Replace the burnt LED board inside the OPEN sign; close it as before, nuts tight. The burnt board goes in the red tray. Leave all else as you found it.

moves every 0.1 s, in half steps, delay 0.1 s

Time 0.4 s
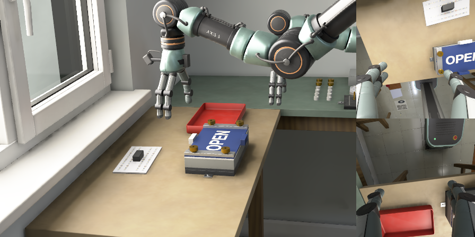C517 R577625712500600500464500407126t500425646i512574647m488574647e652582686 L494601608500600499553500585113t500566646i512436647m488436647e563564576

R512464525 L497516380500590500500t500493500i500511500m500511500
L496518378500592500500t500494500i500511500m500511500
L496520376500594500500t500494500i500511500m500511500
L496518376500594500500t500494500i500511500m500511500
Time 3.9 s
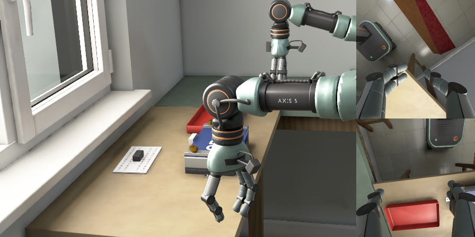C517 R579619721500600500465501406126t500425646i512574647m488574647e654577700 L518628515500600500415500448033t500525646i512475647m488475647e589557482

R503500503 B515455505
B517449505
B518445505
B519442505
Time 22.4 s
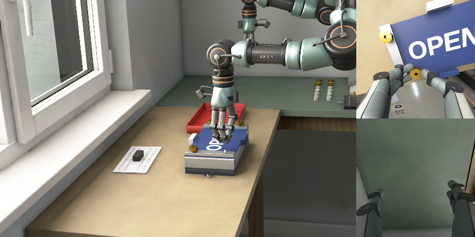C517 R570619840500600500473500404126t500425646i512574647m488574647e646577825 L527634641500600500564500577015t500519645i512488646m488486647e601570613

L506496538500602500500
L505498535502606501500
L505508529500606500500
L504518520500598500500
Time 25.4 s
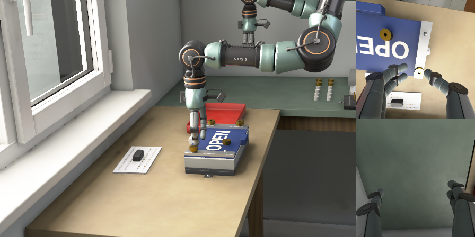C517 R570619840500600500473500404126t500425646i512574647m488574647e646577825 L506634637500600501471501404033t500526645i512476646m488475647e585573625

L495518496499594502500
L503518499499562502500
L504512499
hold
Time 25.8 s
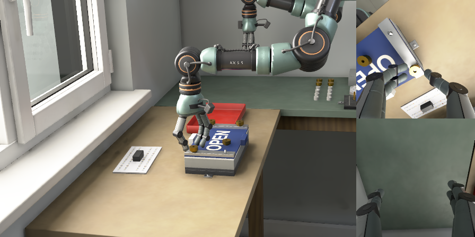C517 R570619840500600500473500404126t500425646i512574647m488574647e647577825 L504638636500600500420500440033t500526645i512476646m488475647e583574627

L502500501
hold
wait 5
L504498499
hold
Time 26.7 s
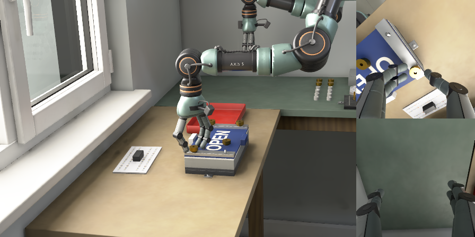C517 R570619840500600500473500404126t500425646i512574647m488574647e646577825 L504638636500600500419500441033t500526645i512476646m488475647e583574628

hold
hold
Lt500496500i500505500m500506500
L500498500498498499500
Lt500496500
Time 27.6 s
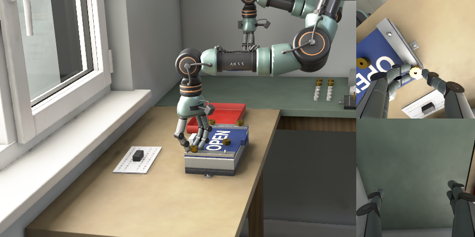C517 R570619840500600500473500404126t500425646i512574647m488574647e646577825 L504638636500600500421500438020t500520645i512483646m488484646e583574628

L503498499500412500500i500505500m500499500
L503498499500392500500t500496499i500502499m500503499
L500498500500390500500t500487496i500507497m500509497
L500498500500390500500t500480492i500513494m500516494
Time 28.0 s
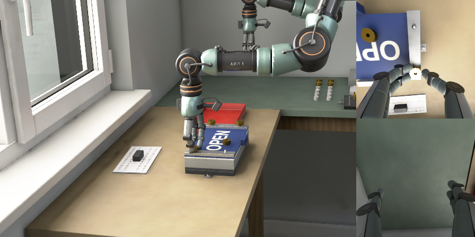C517 R570619840500600500473500404126t500425646i512574647m488574647e646577825 L505638636500600500475500403018t500520645i512486646m488483647e583574628

L500498500500392500500t500480491i500514493m500518492
L500498500500390500500i500515494m500518493
L500496500499390502500t500481492
L501496498499388502500
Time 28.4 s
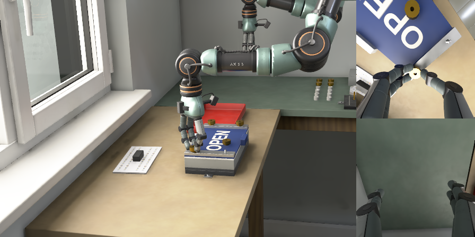C517 R570619840500600500473500404126t500425646i512574647m488574647e646577825 L505639636501600500554499416014t500517645i512488645m488485646e583574628

L499496497500388500500
L499496497500388500500
L501498496499392502500
L501498496499390502500
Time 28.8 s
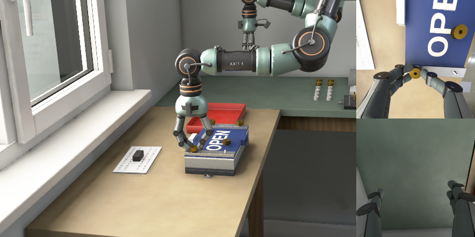C517 R570619841500600500473500404126t500425646i512574647m488574647e646577825 L504638636500600500599500483014t500518645i512488646m488485646e583574628

L501498496500388500500
L501498496500388500500
L501498496500388500500
L503498497500390500500
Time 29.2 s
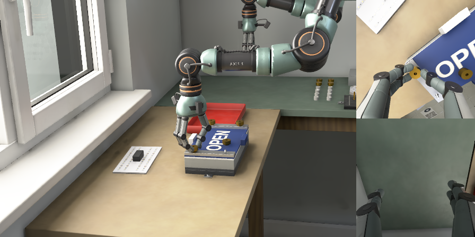C517 R570619841500600500473500404126t500425646i512574647m488574647e647577825 L504638636500600500579500562014t500518645i512488646m488485646e583574628

L504498495500396500500
L503498497500438500500
L505498498500478500500t500480491i500512495
hold
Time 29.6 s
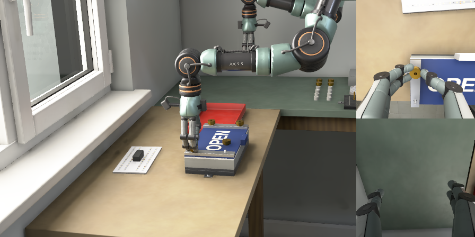C517 R570619841500600500473500404126t500425646i512574647m488574647e647577825 L504638636500600500530500595014t500518645i512488646m488485646e583574628

hold
L505498498500500500500t500485494i500509496m500513495
Lt500495498i500503499m500505499
L505498498500498500500t500501500i500499500m500499500
L510498495t500502500i500498500m500498500
L541498487t500503500i500497500m500497500
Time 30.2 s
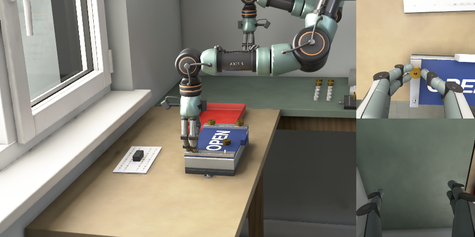C517 R570619840500600500473500404126t500425646i512574647m488574647e647577825 L504638636500600500528500596016t500519645i512487646m488485647e583574628

L565498478t500503500i500497500m500496500
L536498476500500500500t500502500i500500499
L484496480t500499500i500496500m500496500
L434498496t500499500
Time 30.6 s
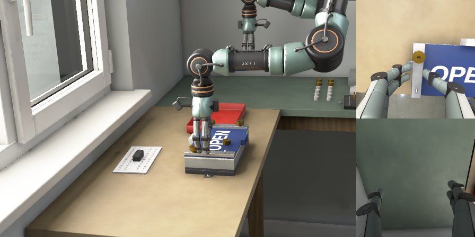C517 R570619840500600500473500404126t500425646i512574647m488574647e647577825 L512638632500600500528500596023t500523645i512484646m488481647e590572620

L412500516t500499500i500496500
L419494544t500499500i500498500
L449498550t500490498
L510502537
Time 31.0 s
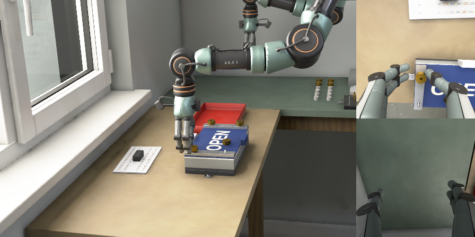C517 R571619841500600500473500404126t500425646i512574647m488574647e646577825 L498638636500600500528500596029t500525646i512480646m488479647e576572632

L557496511t500499500
L589494493i500499500
L598498485
L569498473i500501500m500510497
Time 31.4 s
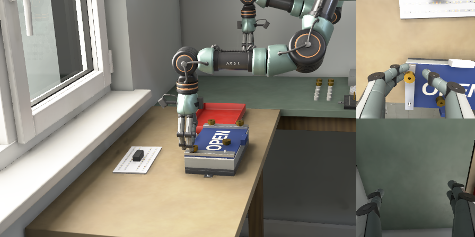C517 R570619840500600500473500404126t500425646i512574647m488574647e647577825 L504638639499600499528501596031t500522645i512478646m488470649e585575629

L528500463i500511498m500504499
L486498466i500504500m500501500
L460500476i500501500
L432500494
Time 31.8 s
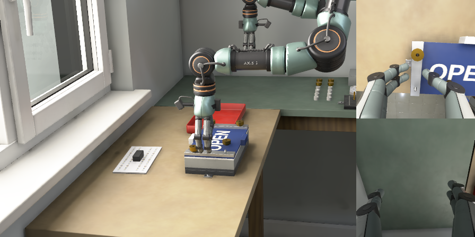C517 R570619841500600500473500404126t500425646i512574647m488574647e646577825 L511638632500600500528500596026t500522646i512479646m488479647e588572622

L420498512
L423492539
L457498551t500490498
L512500538
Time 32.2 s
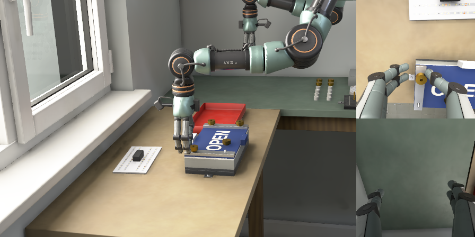C517 R571619841500600500473500404126t500425646i512574647m488574647e646577825 L498638636500600500528500596030t500525646i512479647m488478647e576572632

L555496513t500499500
L587496494
L598500485t500501500
L569498473m500510498
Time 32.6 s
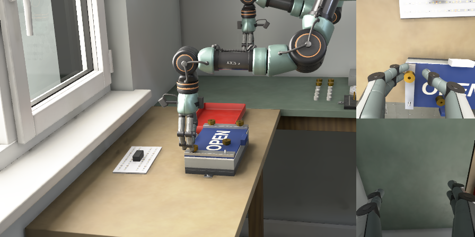C517 R570619840500600500473500404126t500425646i512574647m488574647e647577825 L505638639499600499528501596032t500522646i512476647m488470649e585575629

L528498463i500511498m500504499
L487498464i500504499m500501499
L460502476i500501500
L431500493m500499500
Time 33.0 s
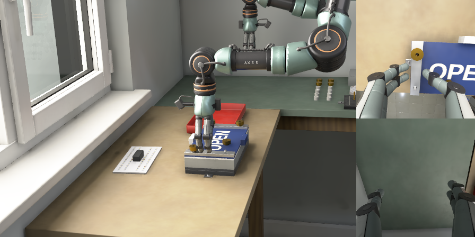C517 R571619840500600500473500404126t500425646i512574647m488574647e646577825 L512638632500600500528500596027t500523645i512479647m488479647e591572620

L418498512
L423492539t500496499
L460498550t500489498
L512500540t500496499
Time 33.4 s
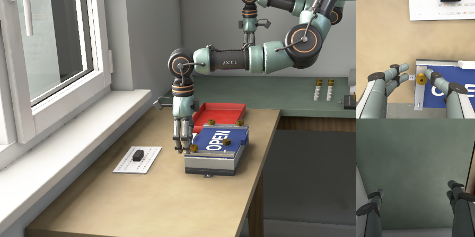C517 R570619841500600500473500404126t500425646i512574647m488574647e646577825 L498638635500600500528500596030t500526646i512478647m488478646e576572632

L556496515t500499500
L587496494
L598500485m500505499
L569498471m500511498
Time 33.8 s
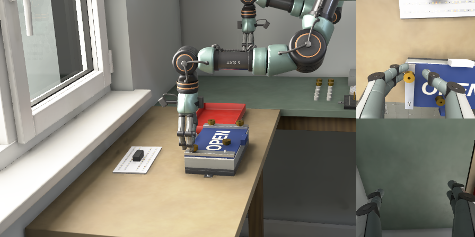C517 R570619840500600500473500404126t500425646i512574647m488574647e647577825 L505638639499600499528501596032t500522645i512477647m488470648e585575629

L530498462i500511498m500504499
L486498466i500504499m500501500
L459500477
L431500493
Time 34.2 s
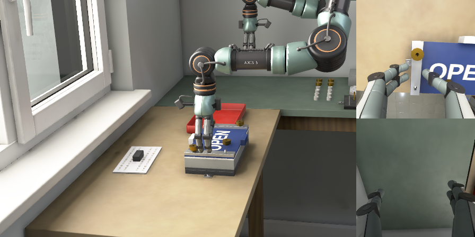C517 R571619840500600500473500404126t500425646i512574647m488574647e646577825 L512638632499600500528500596026t500522645i512478647m488479646e590572620

L418498512
L423492539
L456498548t500490498
L483500536t500497499
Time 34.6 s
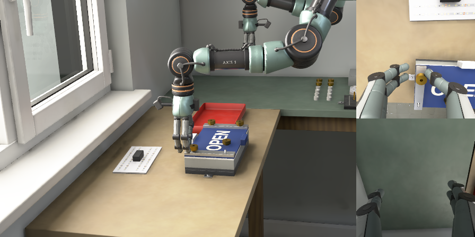C517 R570619841500600500473500404126t500425646i512574647m488574647e646577825 L498637635500600500528500596029t500525646i512479647m488479647e576572632

Lt500499500
L506496500
hold
hold
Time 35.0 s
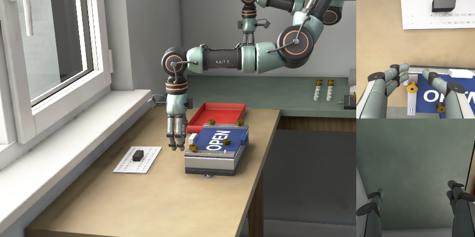C517 R570619840500600500473500404126t500425646i512574647m488574647e647577825 L495638640500600500528500596026t500522645i512479647m488479647e575573636

hold
L499500502
hold
hold
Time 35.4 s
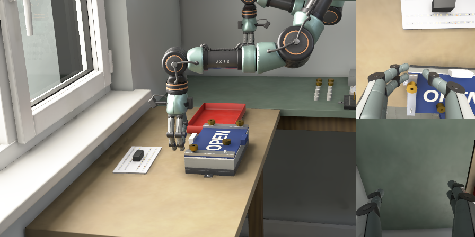C517 R570619841500600500473500404126t500425646i512574647m488574647e646577825 L495638640500600500528500596026t500522646i512479647m488479647e575573636

L503498499
hold
hold
L531500502
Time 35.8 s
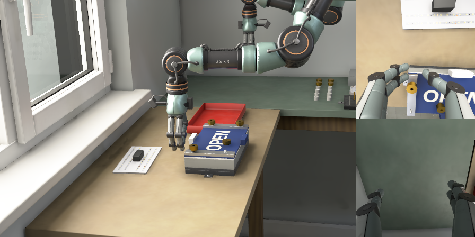C517 R570619840500600500473500404126t500425646i512574647m488574647e647577825 L495638640500600500528500596026t500522646i512479647m488479647e574573636

L563500503
L585498493
L596500485
L569498471m500511498
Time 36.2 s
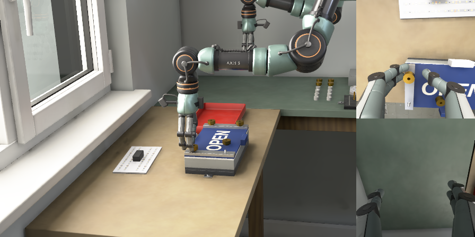C517 R570619840500600500473500404126t500425646i512574647m488574647e647577825 L504638640499600499528501596032t500522646i512478647m488469649e585575629

L532498462i500511498m500505499
L486496466m500501499
L459500477i500501500
L431500493m500499500
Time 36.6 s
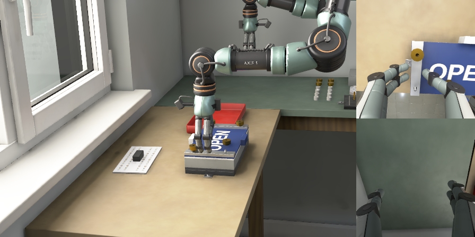C517 R571619840500600500473500404126t500425646i512574647m488574647e647577825 L512638632499600500528500596026t500522646i512479647m488479647e590572620

L416498511
L424492537
L460498550t500490498
L514500539t500497499
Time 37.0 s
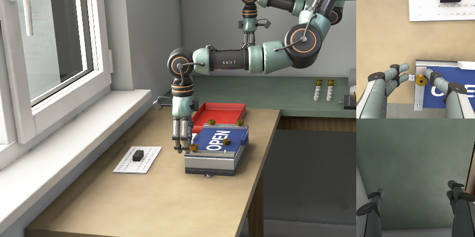C517 R570619841500600500473500404126t500425646i512574647m488574647e646577825 L497638636500600500528500596029t500525646i512479647m488478646e576572632

L557496513
L587496494
L598500485t500501500
L569500473m500511498
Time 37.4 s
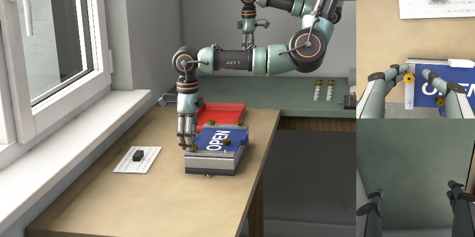C517 R570619840500600500473500404126t500425646i512574647m488574647e647577825 L504638639499600499528501596031t500522645i512477647m488470648e585575629

L526500462i500510498m500504499
L485498465i500504499m500501500
L459500477i500501500
L432500494
